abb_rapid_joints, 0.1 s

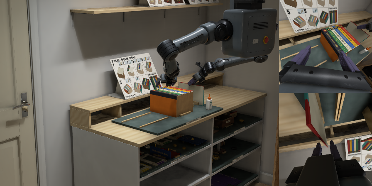R joints 35 38 -63 87 -8 -41 -111, 631 -176 175, 74 13 -66, -17 99 0, 30. L joints 6 79 -52 127 7 -23 -118, 436 263 265, 74 -37 -56, -44 -90 0, 94. Torso joints 699. Base. Camera -1673 2153 911, 76 -60 -24, -62 -78 0
T_ROB_R: MoveAbsJ [35.2,37.6,-62.9,87.4,-8.5,-40.8,-111.4], vmax, fine, tool0;
T_ROB_R: g_MoveTo 30.4;
T_ROB_L: MoveAbsJ [6.1,79.4,-52.4,127.4,7.2,-22.9,-117.8], vmax, fine, tool0;
T_ROB_L: g_MoveTo 94.0;
Set_torso [698.7];
Set_base [0.0,0.0,0.0];

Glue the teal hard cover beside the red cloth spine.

T_ROB_R: g_MoveTo 0.4;
